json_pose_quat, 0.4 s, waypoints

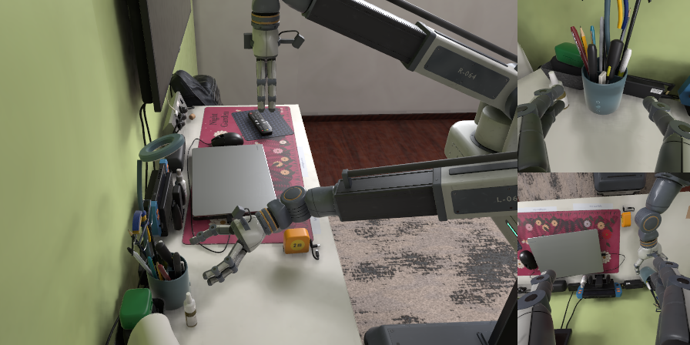R 647 -176 392, 0 0 -100, 0 100 0, 126, tips 0 -75 146, 12 74 147, -12 74 147. L 794 44 90, 88 32 -34, 34 -94 -1, 107, tips 0 63 146, 12 -61 147, -12 -62 147. Camera 705 791 820, -4 -83 -56, -100 4 0
{"right": {"position": [0.647, -0.176, 0.392], "rotation": [0.000, 0.000, -1.000, 0.000], "gripper": 0.126, "thumb": [0.000, -0.075, 0.146], "index": [0.012, 0.074, 0.147], "middle": [-0.012, 0.074, 0.147]}, "left": {"position": [0.794, 0.044, 0.090], "rotation": [0.100, -0.808, -0.138, -0.564], "gripper": 0.107, "thumb": [0.000, 0.063, 0.146], "index": [0.012, -0.061, 0.147], "middle": [-0.012, -0.062, 0.147]}}

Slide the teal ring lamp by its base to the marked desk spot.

{"left": {"position": [0.833, 0.060, 0.076], "gripper": 0.102, "thumb": [0.000, 0.059, 0.146], "index": [0.012, -0.058, 0.147], "middle": [-0.012, -0.059, 0.147]}}
